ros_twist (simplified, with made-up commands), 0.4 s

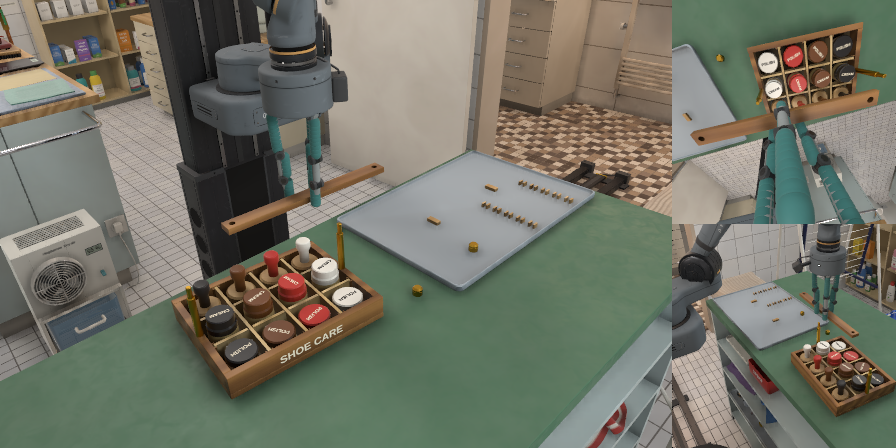R 499 -183 207, -1 1 -100, 44 -90 -1, 36. Base. Camera 1102 -609 602, -66 53 -53, 65 76 -5

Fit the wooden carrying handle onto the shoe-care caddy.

twist: {linear: {x: 0.004, y: -0.180, z: -0.072}, angular: {x: 0.00, y: -0.01, z: -0.04}}
gripper: {position: 0.032}
cmd_vel: {linear: {x: 0.000, y: 0.000}, angular: {z: 0.000}}
